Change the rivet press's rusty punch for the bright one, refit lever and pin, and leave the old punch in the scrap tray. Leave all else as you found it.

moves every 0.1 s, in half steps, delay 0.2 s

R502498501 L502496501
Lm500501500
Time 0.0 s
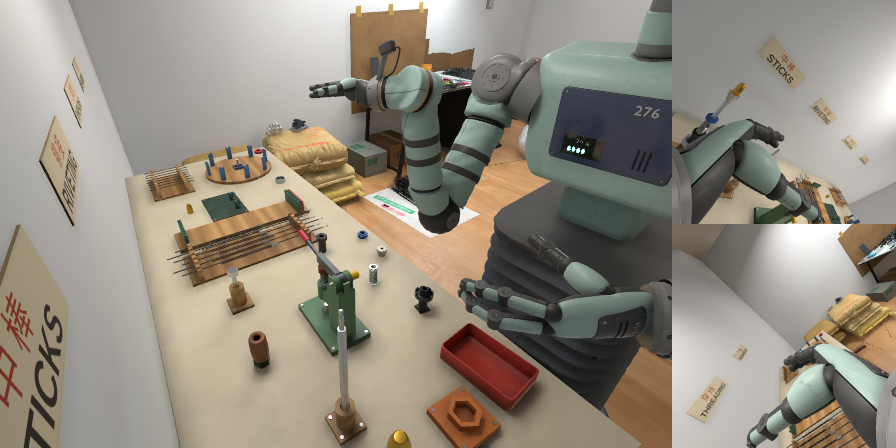C533 R484539436401503485486517598080t513490603i518589604m503590605e550605425 L536558320448499585584481551081t513510603i518411604m503411605e624605325

Li498500500m500516499
Li497500500m500537488
Li496500500m501547468
Li497500500m502535463
hold
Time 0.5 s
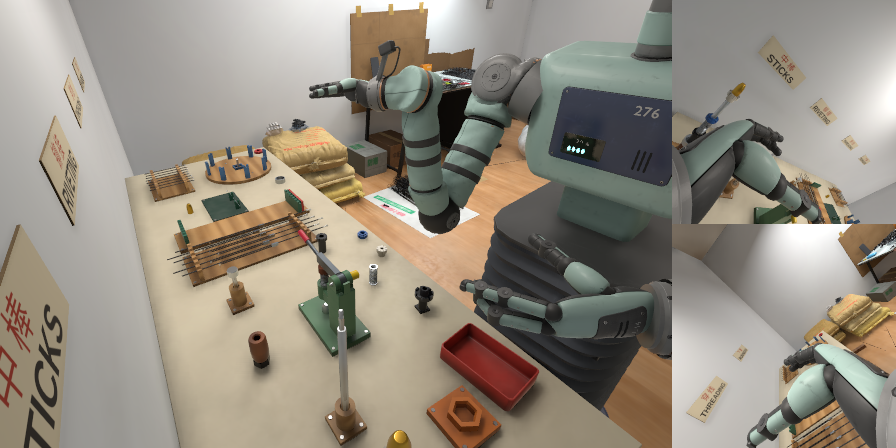C533 R484539436401503485486516598080t513490603i518589604m503590605e550605425 L536558320448499585584481551073t513510603i516411604m503439599e624605325

hold
Lm500501494
Lm500500496
R503494503
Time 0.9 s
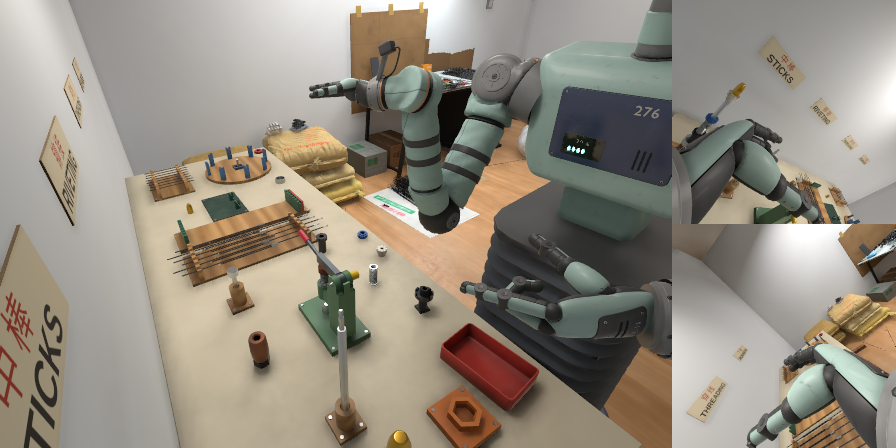C533 R484539436401503485486516598080t513490603i518589604m503590605e550605425 L536558320448499585584481551060t513510603i513411604m505464566e624605325

R503486510502504507500
R505474517507512515500 Lm500500499
R507460522512518526500e490504526 L501498503
R513442524516520538500e487504536
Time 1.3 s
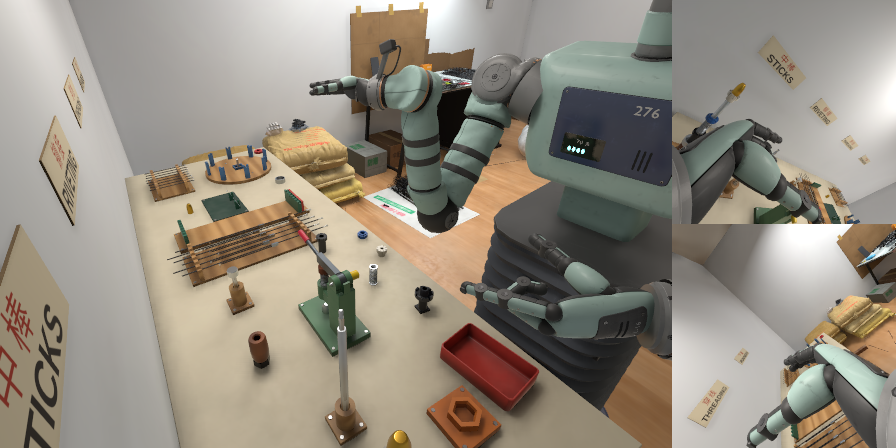C533 R484537438401499488488515598080t513490603i518589604m503590605e550605426 L536558320448499585584481551061t513511603i513411604m505464563e624605325

R520426520521520548500e481504553
R530412506529518560500e479502565
R542404483539512569500e476500577
R552406451549502575500e475496587
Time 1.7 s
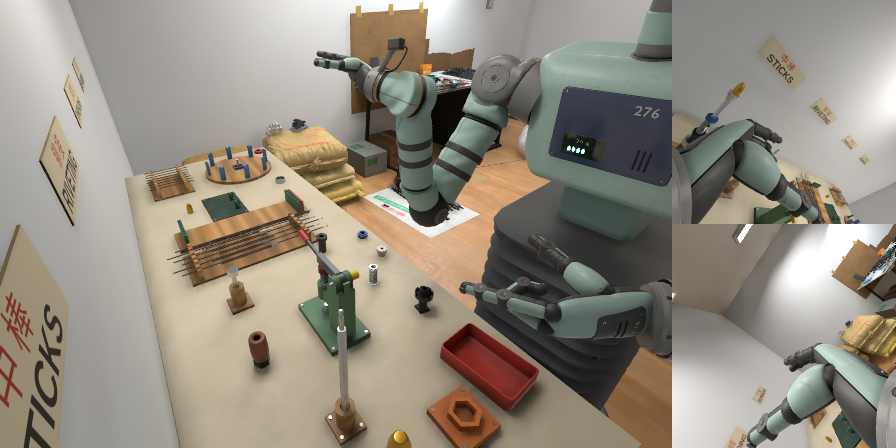C533 R487522442405470501501499600080t513490603i518589604m503590605e546606433 L536558320448499585584481551061t513511603i513411604m505464562e624605325

R557420414563488578500e476490596
R560450377578472573500e480484603
R556494346591458561500e480474608
R549544324602442541500e481464606
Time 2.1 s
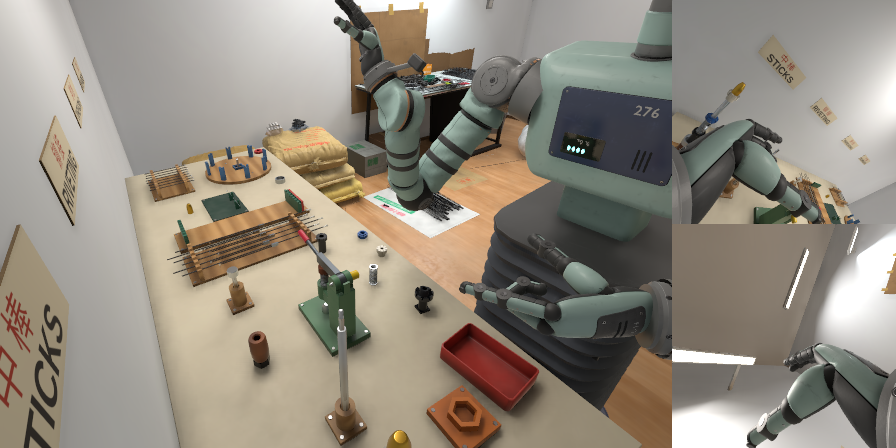C533 R499502427436427476510461592080t513490603i518589604m503590605e541605451 L536558320448499585584481551061t513511603i513411604m505464562e624605325

R552584321603420514500e478456590
R564604340599404485500e470448572
R576604372599408472500e454430562
R571596411603426474500e440404559
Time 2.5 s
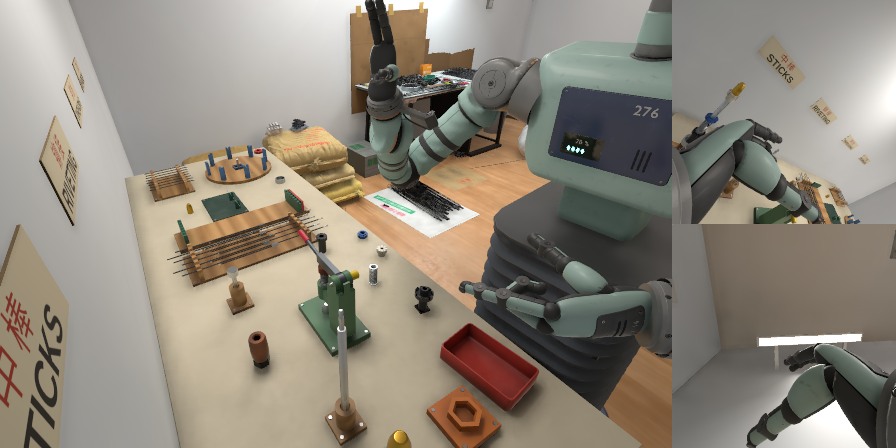C533 R512516387483460410487410542080t513490603i518589604m503590605e537598471 L536558320448499585584481551061t513511603i513411604m505464562e624605325

R548594449605450474500e437384556
R523594483606474472500e445376550
R500592511602494471500e458376544
R482582532595514473500e472380537
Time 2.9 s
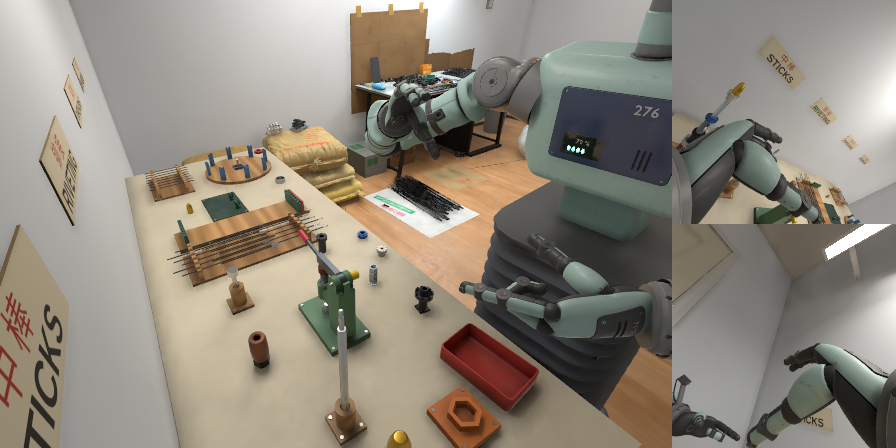C533 R526541369529533410464417458080t513490603i518589604m503590605e527581482 L536558320448499585584481551061t513511603i513411604m505464562e624605325

R467568550585528478500e485390531
R458550562572538484500e496402528
R455534566561544490500e501414520
R456520567549544494500e507426515
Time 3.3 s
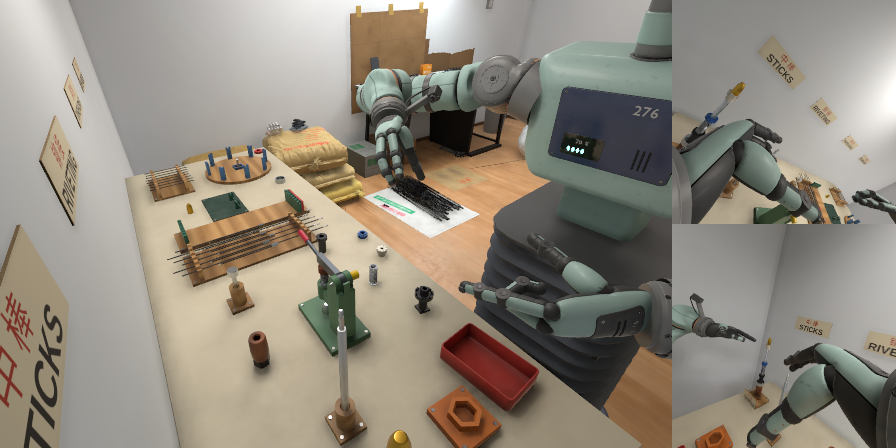C533 R520560379532577445443469424080t513490603i518589604m503590605e521555491 L536558320448499585584481551061t513511603i513411604m505464562e624605325

R463510561537540497500e510440514
R469502550530534500500e506456506
R478498537521526501500e503472503
R489496524512516502500
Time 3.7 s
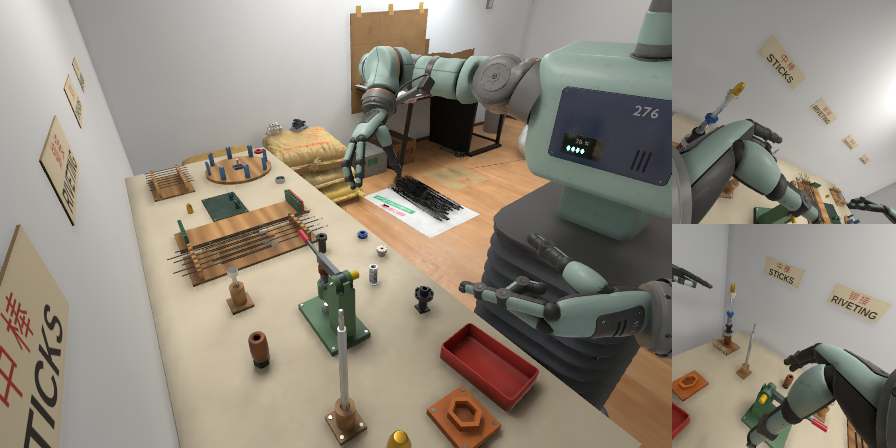C533 R510565394522591465420496440080t513490603i518589604m503590605e523538496 L536558321448499585584481551061t513511603i513411604m505464562e624605325

hold
hold
hold
R502498501
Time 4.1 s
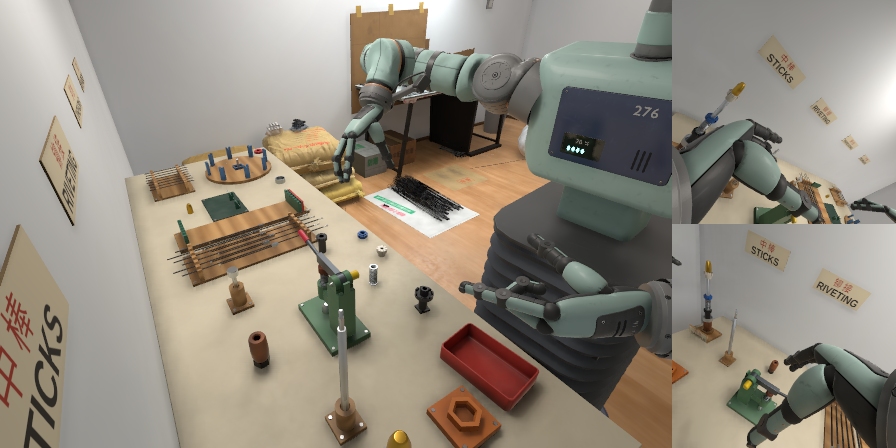C533 R507565398518594471414500449080t513490603i518589604m503590605e524533497 L536558320448499585584481551061t513511603i513411604m505464562e624605325

Rt500501500i500499500m500499500 Lt500499500i500501500
R503498499t500506501i500494501m500493500 L502496505504506499500t500494501i499506501e502498494
R501500498t500511501i500489501m500488500 L502494511513512500500t500488501i500511501e505496487
R497504497t500515501i500486501m500488500 L501492520522520499500t500485501i500515501e504494482
R495506496t500513500i500488500m500488500 L499492527530530498500t500487500i500513500e501492479
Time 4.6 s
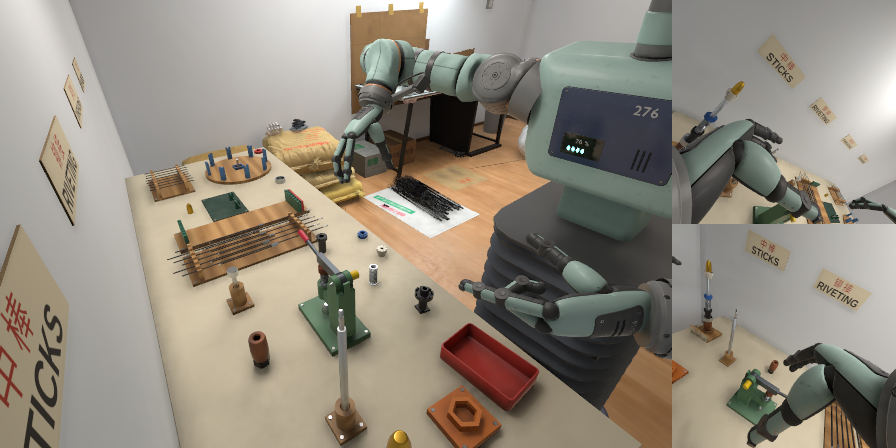C533 R507565398518594471414500449080t513492604i518587605m503588605e524534497 L536558321449498586585480549057t513509604i513414604m505464562e624605324

R495506496t500512500i500489500m500488500 L497492533535536498500t500488500i500512500e498488476
R497506497t500512500i500489500m500488500 L498492535537540497500t500488500i500511500e494486481
R497506497t500506500i500493500m500489500 L500490536541542494500t500492500i500506500e484486490
R499504497t500504500i500495500m500495500 L500490536541542492500t500502500i500501500e479486494
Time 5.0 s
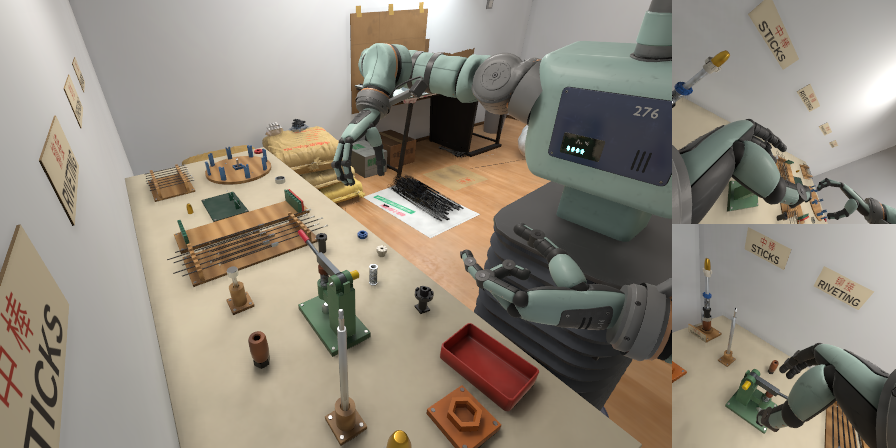C533 R506567397518594471414500448051t513508605i518571606m504572605e523536496 L536556327468479592592471525033t513492604i513431605m505464562e625603320

R499502497t500503500i500497500m500497500 L500490534540544489500t500499500i500502500e476486496
R499502497t500503500 L502490530536544488500t500494499i500508499e477484494
R495508496t500505499i500495499m500497499 L502492530537544486500t499500500i500501500e478482490
R492514493t500501500i500499500m500499500 L502490529536544483500t500499500i500501500e475484497
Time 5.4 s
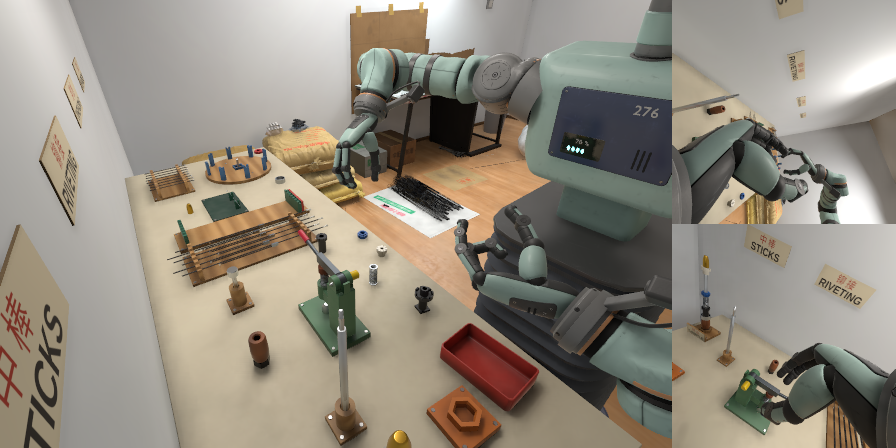C533 R505569396518594471414500449035t513515605i518563606m504562605e522538496 L536554335496451587591463483025t513487605i513436605m505464562e621600318

R490516492 L502490524535544481500t500499500i500498500e475484499
R490514492t500499500 L502490524535544481500t500498500e475482497
R492512493 L500492523535544481500e475482497
R494510494 L499492521533544478500e475482497
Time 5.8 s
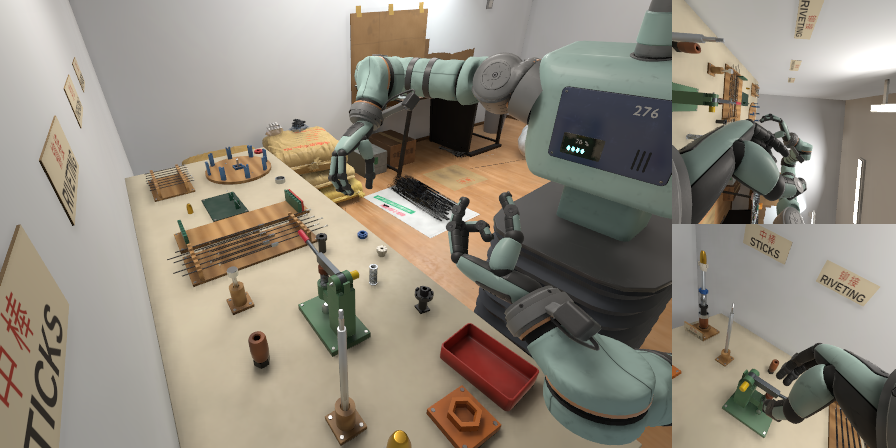C533 R502572395518594471414500449030t513517604i518560605m504561605e521541494 L536551341515428567573463443020t513484604i513439605m505464562e616597318

R494510494 L498492518532542476500e478482496
R493508495 L496492518531542473500e479486505
R493510495 L494494517531542473500
R492514493 L492494516532540471500
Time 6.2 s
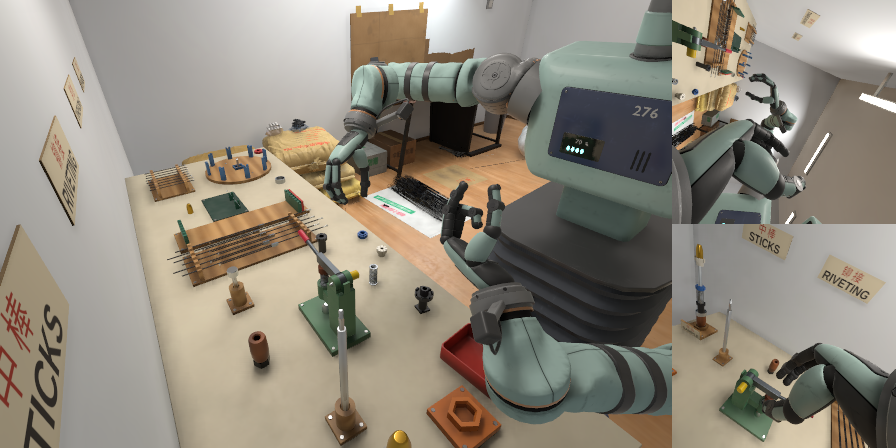C533 R500576394518594471414500449031t513517604i518561606m504561605e520545492 L535550345519410539543472414019t513483604i513439605m505464562e611593317

R490518492 L488494515531538469500
R488518491 L486496514531538467500
R490514492 L484498513530538464500
R492510493 L482500515528536463500
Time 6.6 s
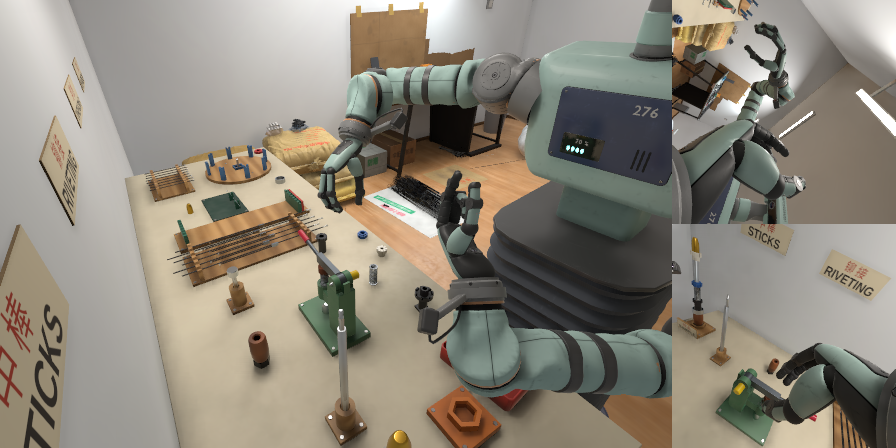C533 R497579392518594471414500448031t513517604i518561606m504561605e519548491 L532549347505401512509489401019t513483604i513439605m505464562e607594323

R494510494 L480502514527534461500
R494510494 L477502515528532459500
R492512493 L477504515526530456500
R490514492 L475508516523530455500
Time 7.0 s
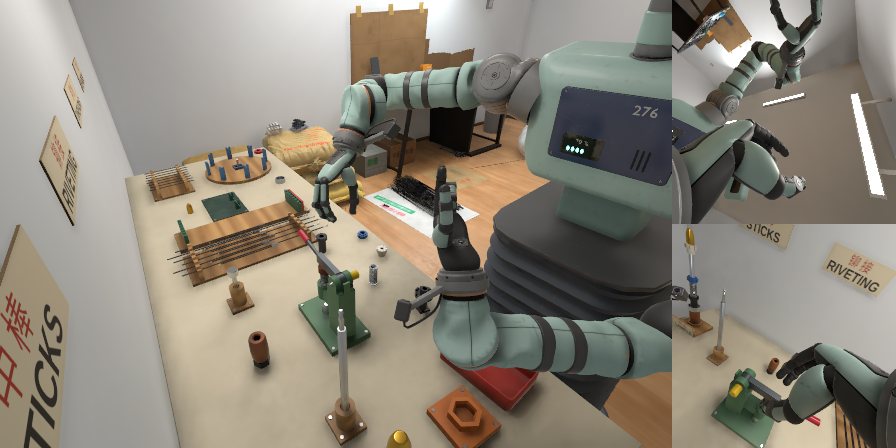C533 R495583391518594471414500449031t513517604i518561606m504561605e518552489 L526549350476403492480513403019t513483604i513439605m505464562e607597330

R491516490 L473512516522528452500
R491516490 L472514518522526451500
R492514493 L472516519520524450500
R493510495 L474518520517524449500
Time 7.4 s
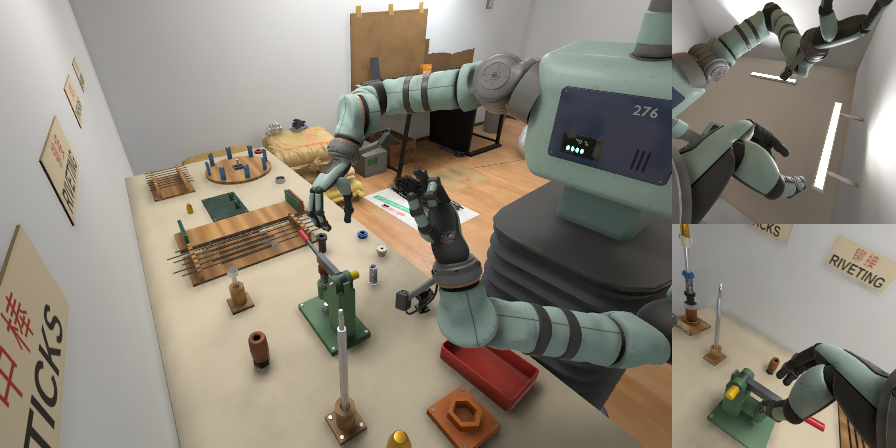C533 R492587389518594471414500449031t513517604i518561606m504561605e518555487 L518552353442420484469540414019t513483604i513439605m505464562e611602335

R495508496 L475520523515522446500
R496508494 L475524523512520445500
R494512494 L475526523510518444500
R494514494 L477528522508516443500
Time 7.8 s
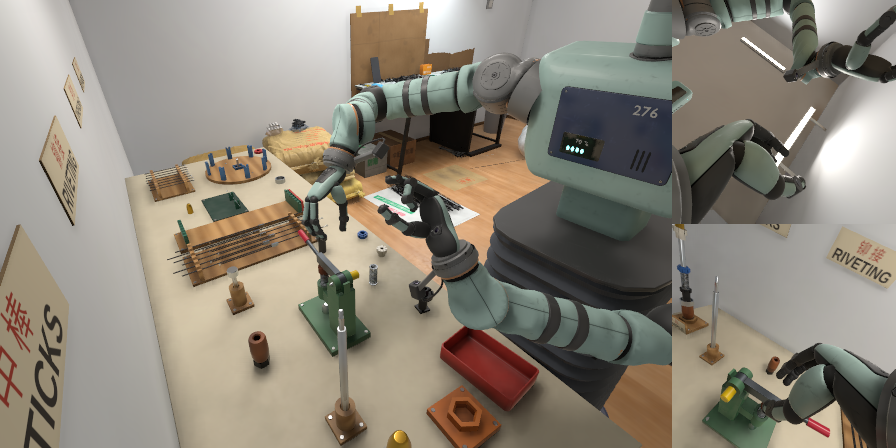C533 R490590388518594471414500449031t513517604i518561606m504561605e517558485 L511558358413452487476563427019t513483604i513439605m505464562e615604335

R493516495 L481532523507516441500
R491516495 L483534524504516442500
R494510494 L487536525502514443500
R499504497 L489536524498514440500
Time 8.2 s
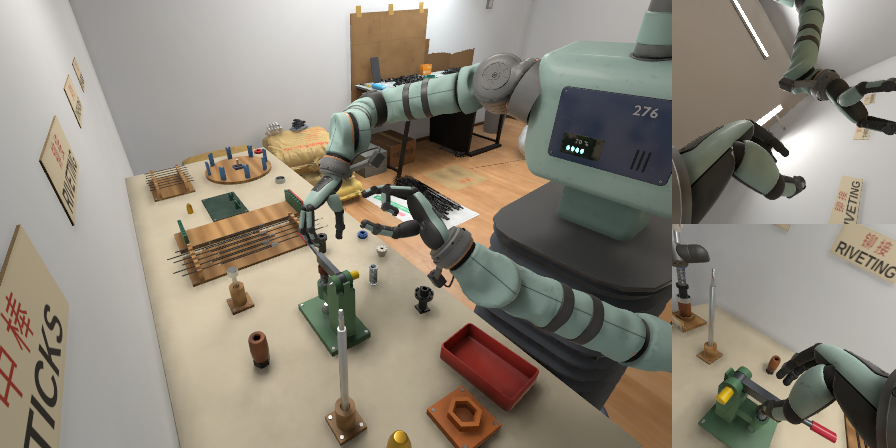C533 R488594386518594471414500449031t513517604i518561606m504561605e517560484 L504566364400495498497575434019t513483604i513439605m505464562e615601326

R503502499 L494536523494514440500
R503504499 L496536522491512442500e451404442
R502504501 L499536519490512441500
R502504501 L504536518488512440500
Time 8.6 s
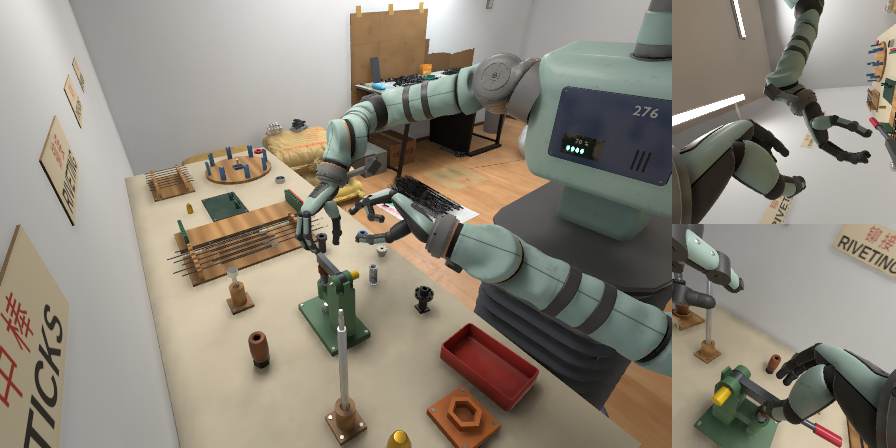C533 R486596386518594471414500449031t513517604i518561606m504561605e517562483 L502577370408539508523569432019t513483604i513439605m505464562e608587312

R503506499 L508536518484512443500
R503506499 L511536517480512444500
R503504499 L509540512481510448500e438346535
R502504501 L504542508484506456500e451404552
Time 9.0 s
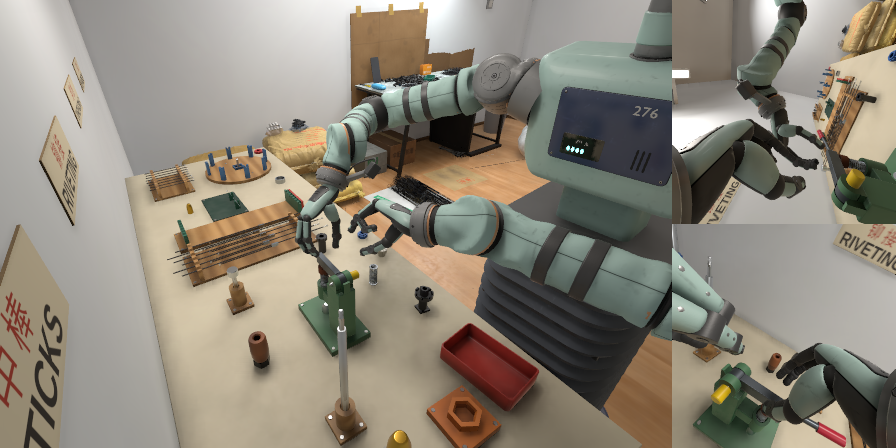C533 R486598385518594471414500449031t513517604i518561606m504561605e518563483 L502587374434575510543547423019t513483604i513439605m505464562e596560305

R502502501 L500540506489504471500e469470544
R503498499 L498534506495504485500e483518528
L499522504e493528514
L502506501e498514506
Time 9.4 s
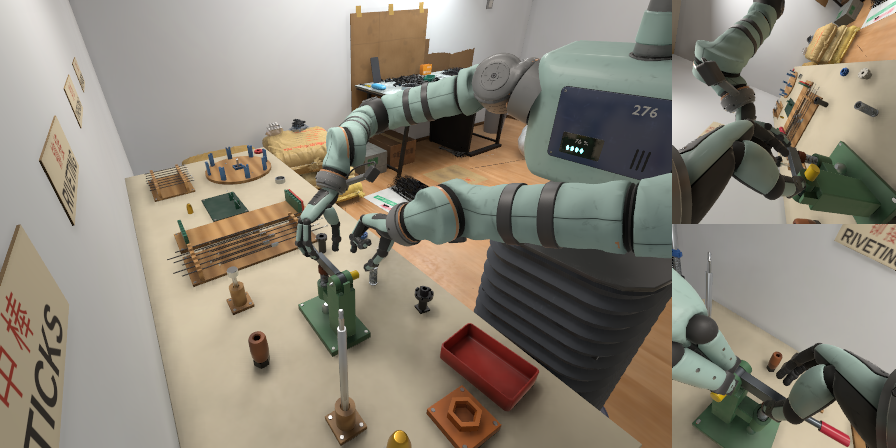C533 R486600386518594470414500448031t513517604i518561606m504561605e518564482 L503598376461592502550523416019t513483604i513439605m505464562e586539313

L504498501
hold
hold
hold
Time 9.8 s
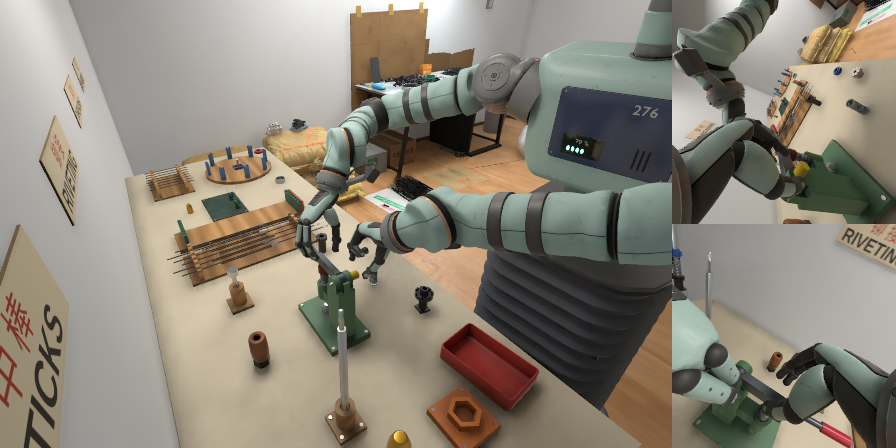C533 R486600385518594471414500449031t513517604i518561606m504561605e518564482 L502601376464593502550521416019t513483604i513439605m505464562e585542315

hold
R504494499 L506494500
hold
R504494499 L506494500
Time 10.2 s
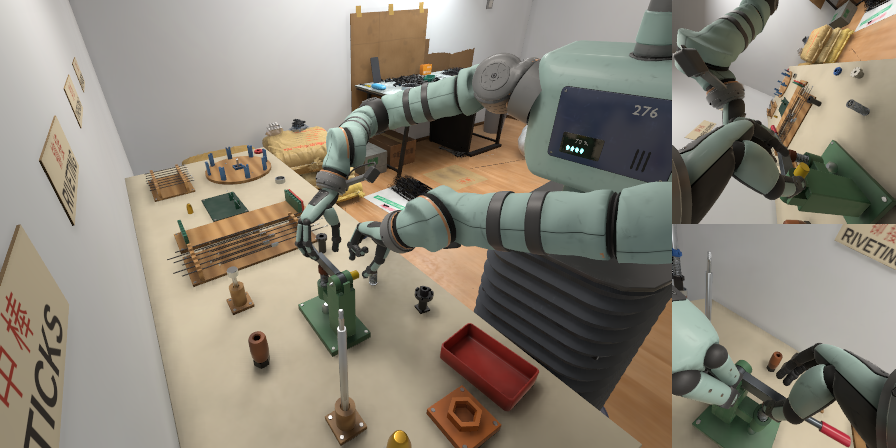C533 R486600385518594471414500449031t513517604i518561606m504561605e518564482 L502601376464593502550521416019t513483604i513439605m505464562e585542315

hold
hold
R503508499t500502500i500497500m500498500 L500508500t500498500i500501500
R503518499500498500500t500505500i500494500m500495500 L496518501t500495500i500503500
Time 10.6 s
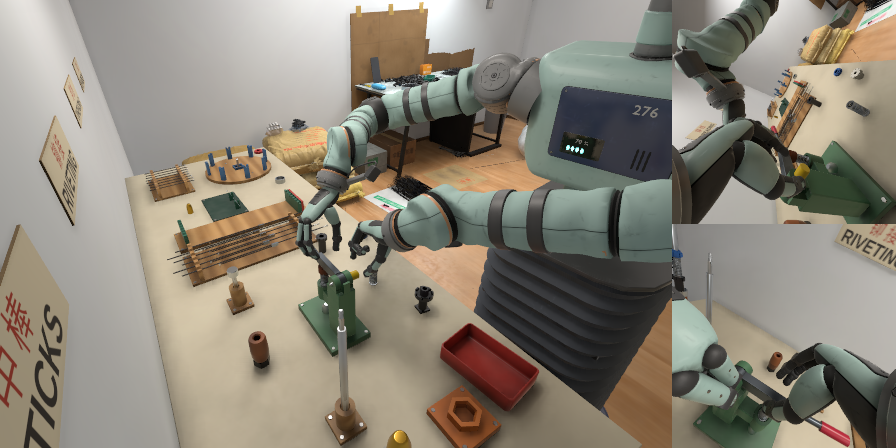C533 R486600385518594471414500449031t513517604i518561606m504561605e518564482 L503601376464593502550521416019t513483604i513439605m505464562e585541314

R502520501i500494500m500495500 L493518502
R502516501t500504500i500494500m500495500 L496514501t500496500i500504500
R503510499t500504500i500494500m500495500 L499510502t500496500
R504506499i500494500m500495500 L500506500500498500500t500496500i500503500
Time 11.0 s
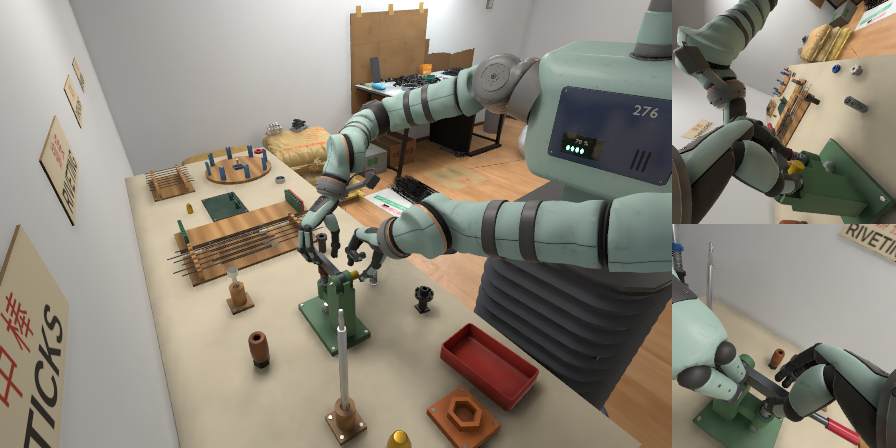C533 R486604385518594471415500448022t513521604i518555606m504556605e519566482 L501604376464593502549521416014t513479604i513441605m505464562e584545316

Rt500504500i500493500m500495500 Lt500496500i500503500
Rt500504500i500499499m500495500 Lt500496500i500503500
Rt500504500i500500499m500495500 Lt500496500i500503500
Rt500504500m500494500 Lt500496500i500504500
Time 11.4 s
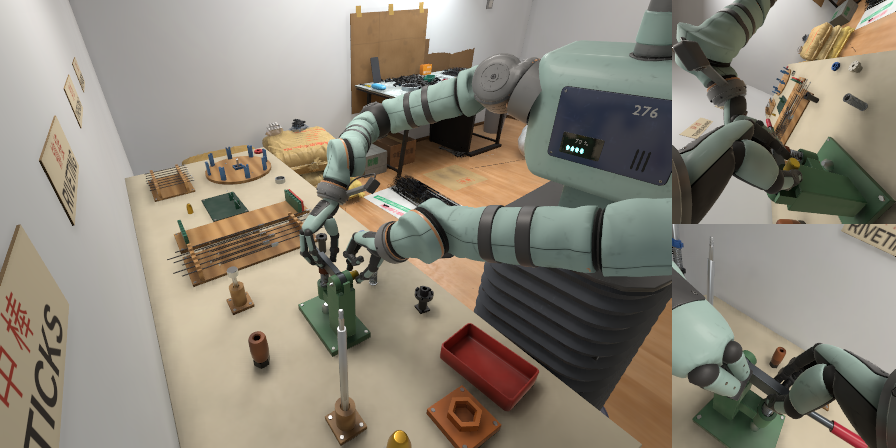C533 R486605385518594471415500448012t513525604i518550606m504550605e519567482 L500606376464593502550521416008t513474604i513444605m505464562e584547317

Rt500501500i500499500m500499499 Lt500501500
Rt500504499i500496499m500498498 Lt500499500i499500500
Rt500508497i500493498m500496497 Lt500494498i500503499m500500499
L506496502t501489497i501507498m500500497
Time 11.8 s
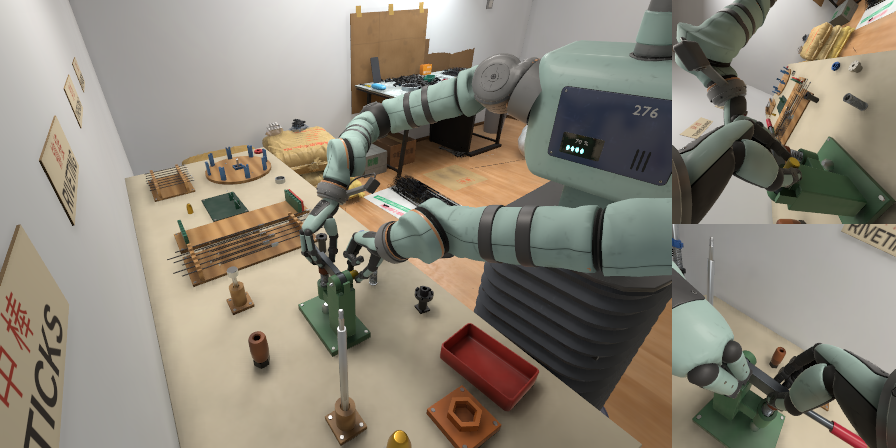C533 R486605385518594471415500448010t513527605i518550606m503549606e519567482 L500606376464593502550521416006t513474605i513447605m505464562e584546317

Rt500508498m500495498 L518496509
Ri499494498 L534496519i501508498m500500497
L540498523m500500497
L544496525e502472494
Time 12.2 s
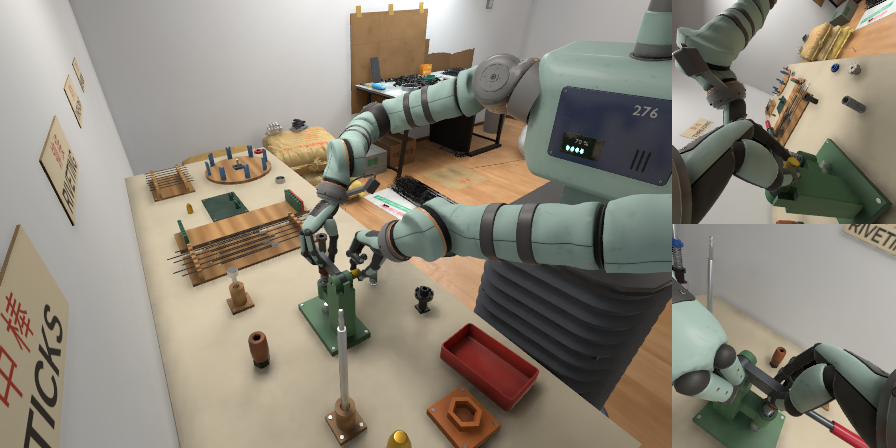C533 R486606385518594471415500448008t513528604i518549605m503548605e519567482 L502606378464593502550521416003t513471604i513447605m505464560e584545316

L548492515m500500497e509492482
L551488501e521506467
L546476468
L538470435m500500498
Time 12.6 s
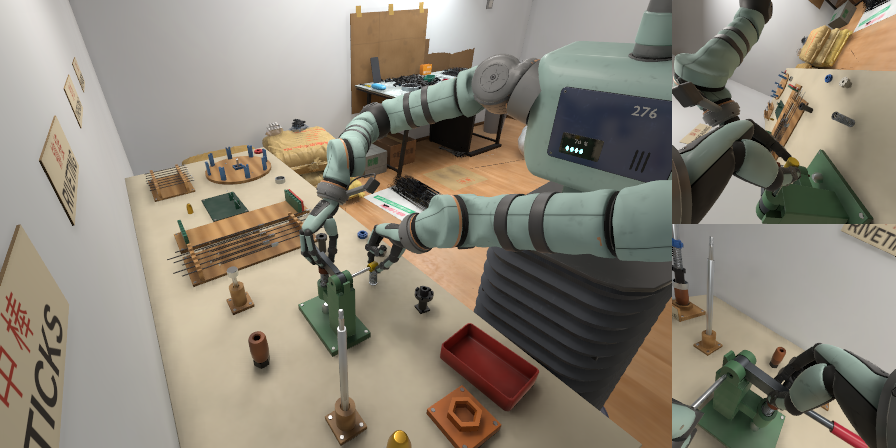C533 R486606385518594471415500448008t513528604i518549605m503549605e519567482 L511605381464593501550521416003t513471604i513448605m505463556e585540314

L526482416
L510494403e527444472
L499502397m500499498e538502461
L498502399
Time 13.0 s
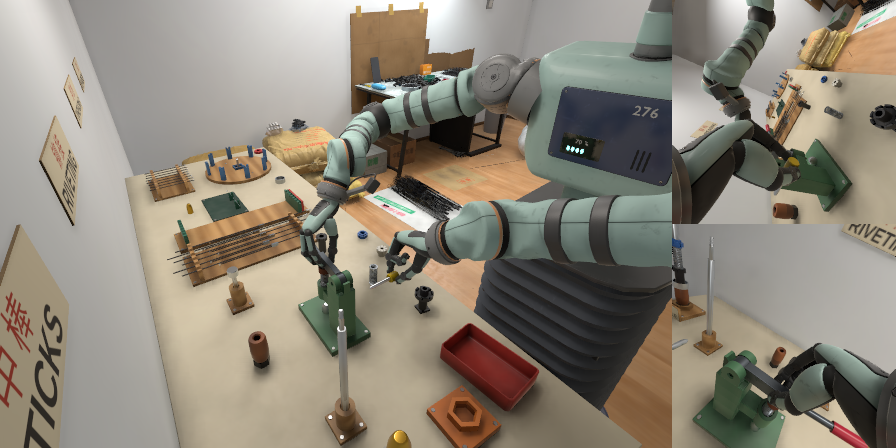C533 R486605385518594471415500448008t513528604i518549605m503549605e519567482 L518602366464593502550521416003t513471604i513448605m505463554e593535303

L502504407
L501504415
L500504436
L502502458
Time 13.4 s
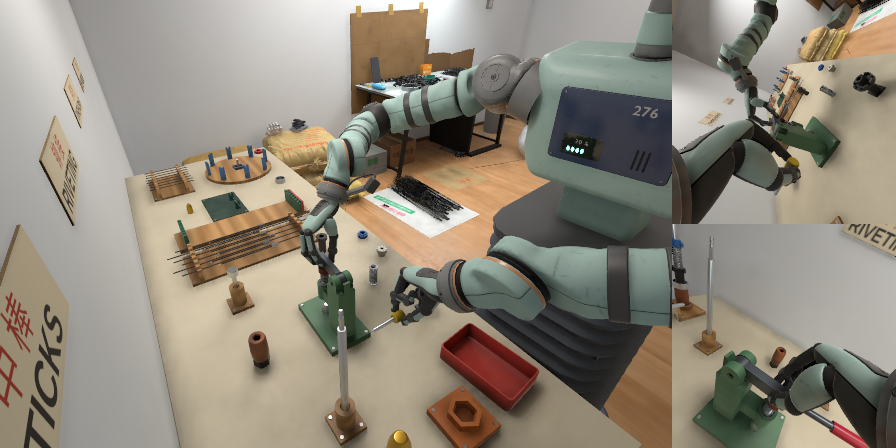C533 R486605385518594471415500448008t513528604i518549605m503549605e519567482 L517603345464593502550521416004t513471604i513448605m505462552e603541293

L501498479
L502496494
hold
hold
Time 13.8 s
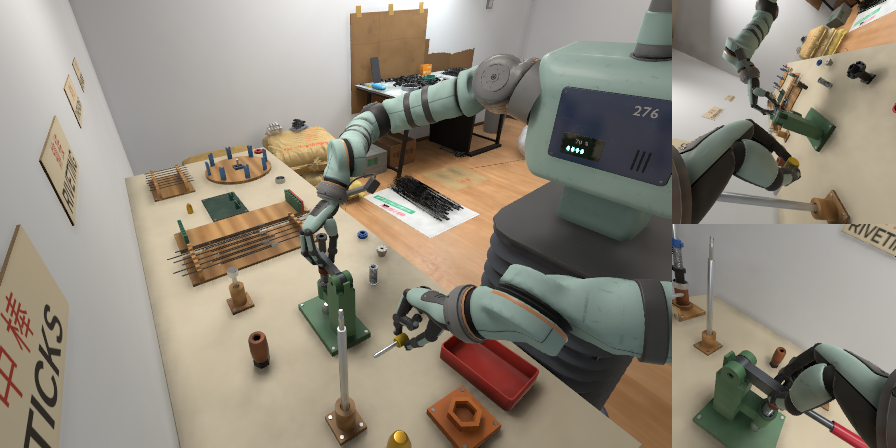C533 R486605385518594471415500448008t513528604i518549605m503549605e519567482 L517604337464593502550521416004t513471604i513447605m505462552e608547290

R503484499
R503472499t501511496i500491497m501494498
R504460501t501513496
R503452503t502514495i499491497
R502454513500496500500i499491497
